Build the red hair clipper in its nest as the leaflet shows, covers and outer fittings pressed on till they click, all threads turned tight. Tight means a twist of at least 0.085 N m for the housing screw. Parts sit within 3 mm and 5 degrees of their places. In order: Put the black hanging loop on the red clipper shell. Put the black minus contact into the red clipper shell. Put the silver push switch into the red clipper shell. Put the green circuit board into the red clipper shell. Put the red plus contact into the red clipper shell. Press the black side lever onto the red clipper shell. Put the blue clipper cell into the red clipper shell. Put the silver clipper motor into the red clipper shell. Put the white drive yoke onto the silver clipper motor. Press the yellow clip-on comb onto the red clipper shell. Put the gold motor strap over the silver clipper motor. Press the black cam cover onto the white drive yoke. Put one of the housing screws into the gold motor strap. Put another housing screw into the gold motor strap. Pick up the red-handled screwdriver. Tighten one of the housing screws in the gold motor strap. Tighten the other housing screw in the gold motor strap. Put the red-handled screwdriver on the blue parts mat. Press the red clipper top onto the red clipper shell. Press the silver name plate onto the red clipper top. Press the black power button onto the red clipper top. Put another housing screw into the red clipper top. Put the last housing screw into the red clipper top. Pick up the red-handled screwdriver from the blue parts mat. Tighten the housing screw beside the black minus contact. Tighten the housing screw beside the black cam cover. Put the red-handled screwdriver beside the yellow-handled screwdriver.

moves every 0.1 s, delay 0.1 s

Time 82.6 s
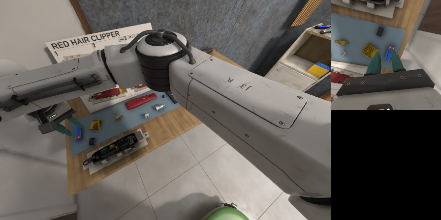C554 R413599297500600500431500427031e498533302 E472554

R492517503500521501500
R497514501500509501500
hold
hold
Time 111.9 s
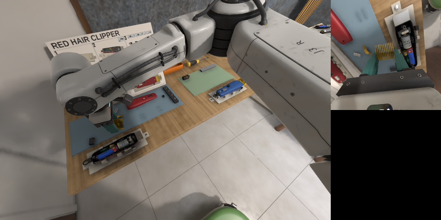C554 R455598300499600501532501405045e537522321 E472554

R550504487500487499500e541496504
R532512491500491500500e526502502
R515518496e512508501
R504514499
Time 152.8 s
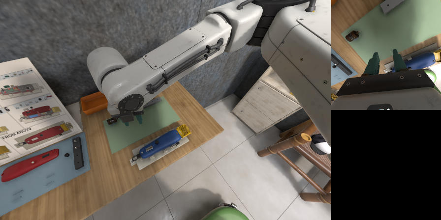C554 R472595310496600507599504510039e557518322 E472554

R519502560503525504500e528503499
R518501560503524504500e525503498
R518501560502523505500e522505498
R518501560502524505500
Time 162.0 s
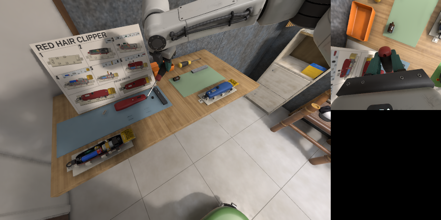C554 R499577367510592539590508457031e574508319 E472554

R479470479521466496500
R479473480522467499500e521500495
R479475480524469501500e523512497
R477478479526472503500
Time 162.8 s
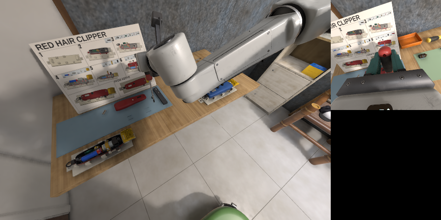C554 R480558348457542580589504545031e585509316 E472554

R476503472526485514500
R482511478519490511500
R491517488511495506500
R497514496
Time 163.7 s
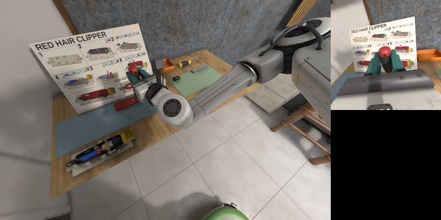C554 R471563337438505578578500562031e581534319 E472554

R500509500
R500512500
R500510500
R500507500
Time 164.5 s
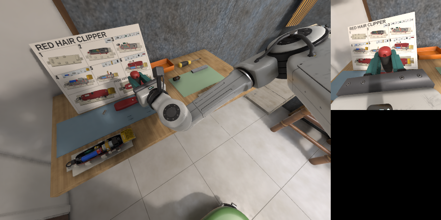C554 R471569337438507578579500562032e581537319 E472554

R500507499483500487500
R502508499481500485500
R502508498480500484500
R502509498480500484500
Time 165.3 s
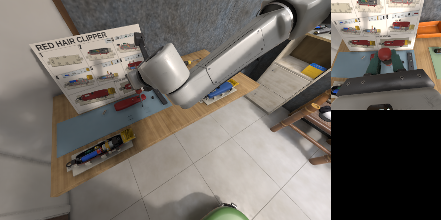C554 R471570337452564560578500562032e578506318 E472554

R504510497480500483500e489490499
R504511496480500483500e487498502
R504511496480500484500e484507505
R504511496480500483500e480504505
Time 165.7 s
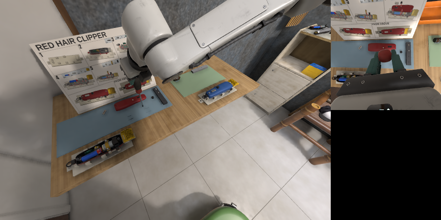C554 R472571336467585541578500562032e575499317 E472554

R504511496480500483500
R504512496480500483500
R505511496480501483500
R504511495482500485500
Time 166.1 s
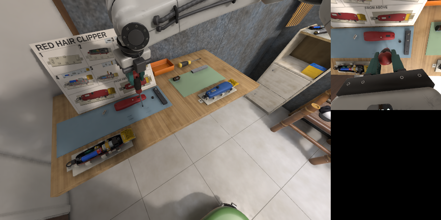C554 R472572336489599513578500562032e563499318 E472554

R504511495486500489500
R503511496492500493500
hold
R502510498
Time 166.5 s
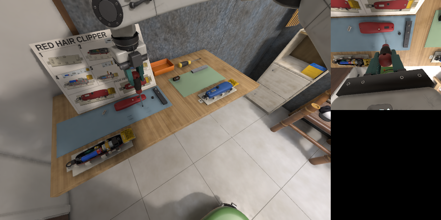C554 R473572335498600502578500562032e558501319 E472554

hold
R502510498498500498490
R502507498
R501502498
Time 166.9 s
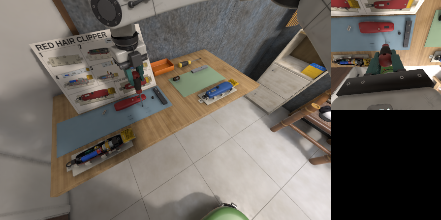C554 R473572335499600502578500562031e557501319 E472554

R500497499e497496499
R500491499e497493498
R500485499e500491497
R500484499e501497499
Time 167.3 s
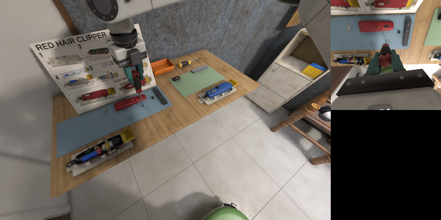C554 R473570334500600500578500562031e557499318 E472554

R500488500e501502501
R500495500
hold
hold
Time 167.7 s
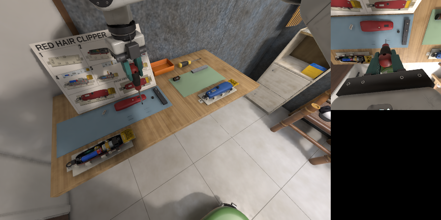C554 R473566334500600500578500562031e557499318 E472554

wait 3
R500487500
R498476497500498500500e500498499
R492477483500490500500e495504501
R484487466500481499500e488504501
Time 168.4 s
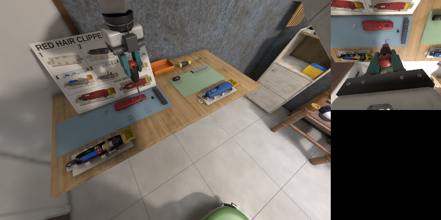C554 R472559333500600500576500564031e557498318 E472554

R478494455500475499500e480501500
R476498450499472499500e476500499
R475500448499470499500e472501498
R475500447500470499500e469500496
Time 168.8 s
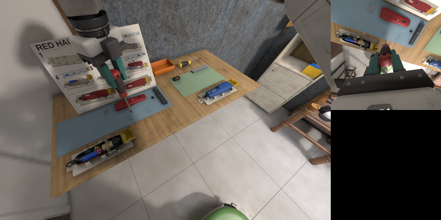C554 R463557314501600500547499588031e550499318 E472554

R475500448499470499500e467502495
R475499449499470500500e465504494
R476499450499471500500e464504492
R478501454499474499500e465504491
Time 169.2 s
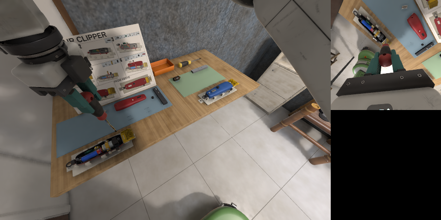C554 R451557289502600501499499600031e532500315 E472554

R485508468499482499500
R493514484500491500500
R498511495
hold
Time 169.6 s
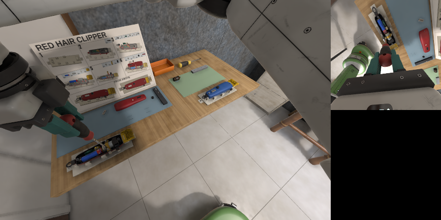C554 R447561280503600501481500598031e524503313 E472554

hold
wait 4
R501502500
R501505500
R501506500
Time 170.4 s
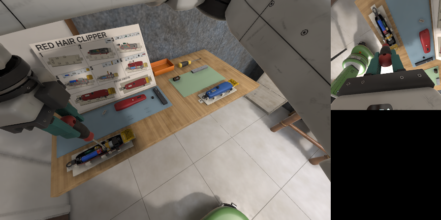C554 R447562280503600501481500598031e524504314 E472554

R500505500
R500504500
R500503500500499500500
hold
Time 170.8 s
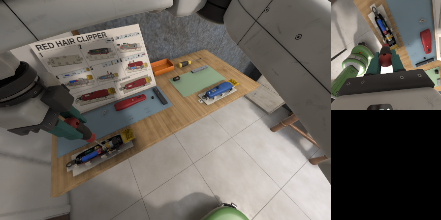C554 R447564280503600501482500598031e524505314 E472554

hold
R501503501500525500500e502494499
R501502501500549500500e504488498
R501502502500559500500e504486497
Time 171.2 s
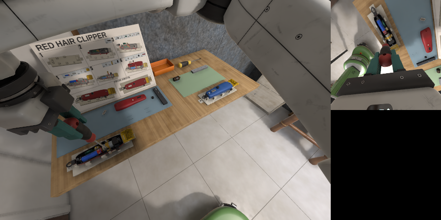C554 R447564280503600500494500600031e524504314 E472554

R501502501500559500500
R501502501500560500500e504485496
R502502501500560500500e505482495
R502502501500560500500e506482495
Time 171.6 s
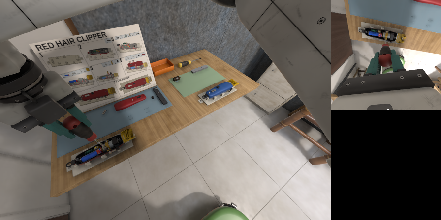C554 R447564281502600498572500570031e526498312 E472554

R502502501500560500500e505482494
R502502500500560500500e503480492
R502502499500560500500
R502502499500558500500
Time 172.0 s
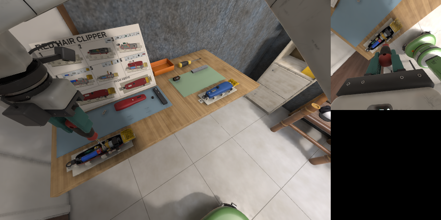C554 R448564281500600497599500490031e528490310 E472554

R502502499500556500500e502493497
R502502499500555500500e502499500
R501502499500555500500e501501501
R501502499500554500500e500503501
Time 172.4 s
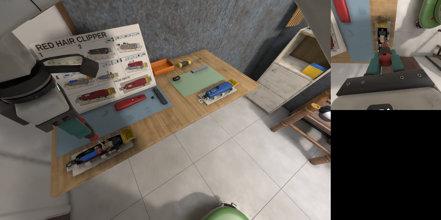C554 R448564281497600498560500420031e530486308 E472554

R501502498500554500500e499502501
R501502499500555500500e498507503
R500502499500555500500e497508503
R500502499500555500500e496511504
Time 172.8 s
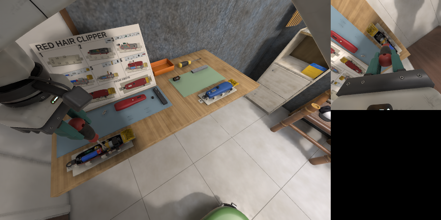C554 R449564280497600501485500401031e529487309 E472554

R499502499500556500500e496513505
R499502499500557500500e495510503
R499501499500557500500e495507501
R499501500500557500500e495509502
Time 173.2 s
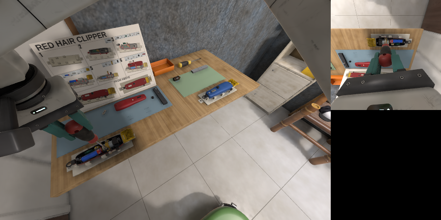C554 R448564280498600502417500444031e528491310 E472554

R499501500500557500500e495506501
R499501500500554500500
R499501500500536500500
hold
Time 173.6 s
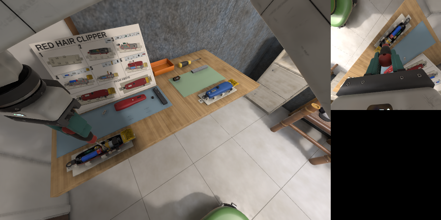C554 R447564280500600503404500528031e526492310 E472554

R500501500500503500500
hold
hold
R501497500500498500500
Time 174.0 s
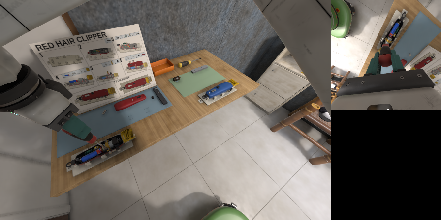C554 R447564280501600503406500534031e526492310 E472554

R501494500500492500500e502510505
R501494500500473500500e501521509
R501497500500453500500e502522509
R502499500500444500500
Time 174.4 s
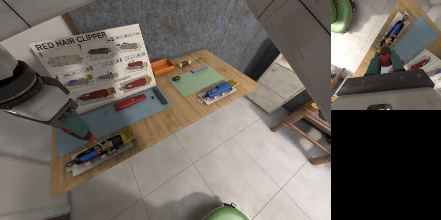C554 R448563280500600503401500517031e526496312 E472554

R502499500500442500500e504516507
R502500501500441500500
R501500501500442500500e502514505
R501500501500443500500
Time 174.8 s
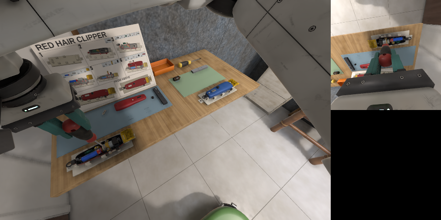C554 R448563280498600502422499437031e528504315 E472554

R501499501501444500500e501507502
R501500502501443500500e503505502
R500500502500442500500
R500500502500442500500e498513502
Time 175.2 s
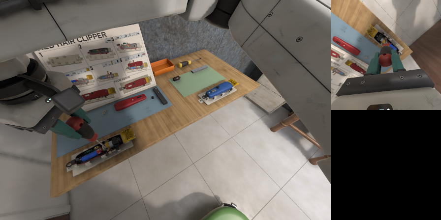C554 R449563280497600500495500400031e529508316 E472554

R499500501500442500500
R499499501501442500500e497511501
R499500501500441500500
R499499500500441500500e495511500
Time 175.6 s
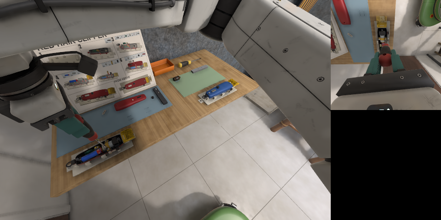C554 R448563281498600498572500430031e528514317 E472554

R498500500500441500500
R498500500501442500500e494508499
R498500500500442500500
R499499499500441500500e497501499
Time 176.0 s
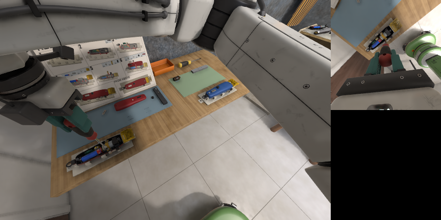C554 R448563281500600497600500510031e525519317 E472554

R499500499500441500500e496496498
R499500498500442501500e499487498
R499500498500444500500e497493498
R500502499500463500500
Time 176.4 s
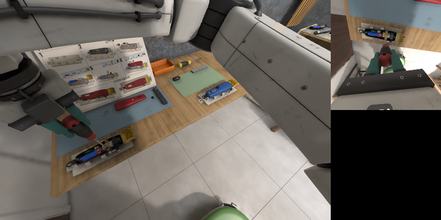C554 R447563281502600498557500582031e524517316 E472554

R500505500500488500500
R501505501500519500500e503498501
R501502501500544500500e505492501
R501502501500557500500
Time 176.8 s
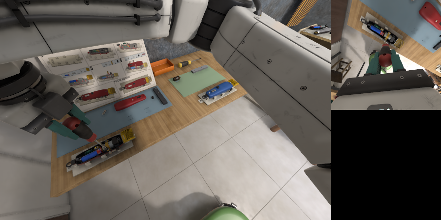C554 R447564281502600499539500592031e523518316 E472554

R501502501500560500500e507490501
R502502501500560500500
R502502500500560500500e506489500
R502502500500559500500
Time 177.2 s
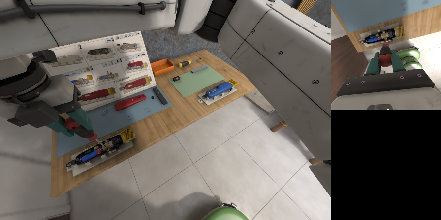C554 R448564281500600497598500522031e527512316 E472554

R502502499500558500500
R502502499500558500500
R502502499500559500500
R502502499500560500500
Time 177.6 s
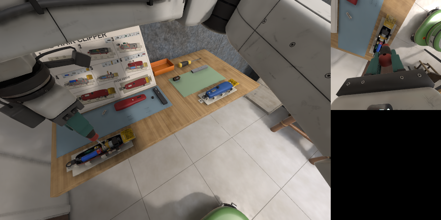C554 R448564281498600497587500450031e528509316 E472554

R501502499500560500500e501487497
R501502498500560499500
R500502498500560499500e499483495
R500502498500560500500
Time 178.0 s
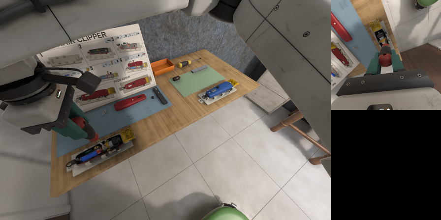C554 R449564281497600499518500402031e529504316 E472554

R500502498500560500500e498483494
R500502498500560500500
R499502499500560500500e496483492
R499502499500559500500
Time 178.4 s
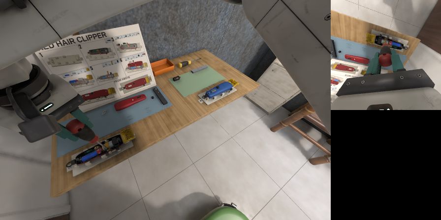C554 R448565280497600502437500423031e528498313 E472554

R499502499500558500500
R499502500500557500500e495506501
R499502500500557500500
R499502500499543500500
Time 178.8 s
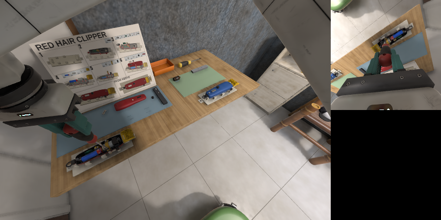C554 R448565280500600503400500496031e526494311 E472554

R500502500500521500500
hold
hold
hold
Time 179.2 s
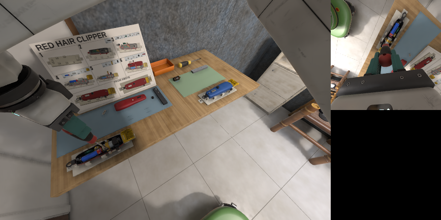C554 R447565280501600503406500534031e526494311 E472554

R500498500500499500500e501505502
R501494500500493500500e501512505
R501494500500474500500e502519508
R502497499500454500500e502520508
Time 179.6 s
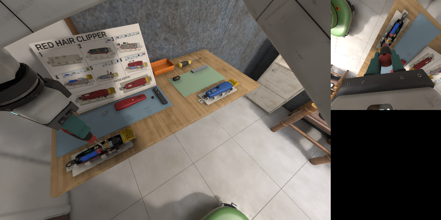C554 R447563280501600503404500529031e526496311 E472554

R502500500500444500500
R502499501500442500500e503515506
R502500501500441500500
R501500500500441500500e501514504
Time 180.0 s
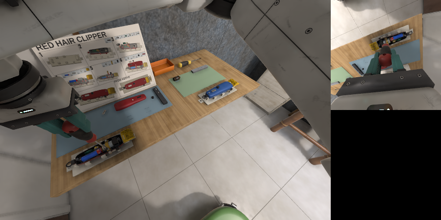C554 R448563280498600502410500456031e527504315 E472554

R501500501500443500500e502506502
R501499502501444500500e503504502
R501499502501443500500
R500500501500442500500e501513503
